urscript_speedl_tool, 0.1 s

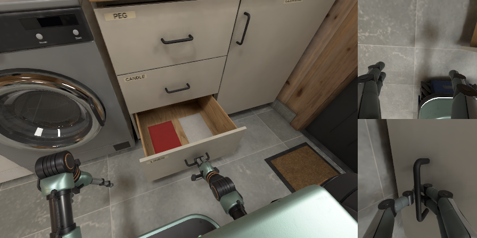R 99 739 366, -28 59 76, -21 -81 56, 0, tips 0 -4 142, 12 1 144, -12 1 144. L -353 654 197, 0 100 0, 94 0 34, 126, tips 0 75 145, 12 -74 147, -12 -74 147. Base. Head -20 48. Camera 949, 0 74 67, 100 0 0

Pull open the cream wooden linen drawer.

speedl(in_tool([0.000, -0.015, -0.021, 0.00, 0.00, 0.00]), a=5) # right
rq_move(255) # right
set_thumb([0.000, 0.000, 0.000]) # right
set_index([0.000, 0.000, 0.000]) # right
set_middle([0.000, 0.000, 0.000]) # right
speedl(in_tool([0.000, 0.000, 0.000, 0.00, 0.00, 0.00]), a=5) # left
rq_move(0) # left
set_thumb([0.000, 0.000, 0.000]) # left
set_index([0.000, 0.000, 0.000]) # left
set_middle([0.000, 0.000, 0.000]) # left
set_base([0.000, 0.000, 0.00])
set_head([0.00, 0.00])
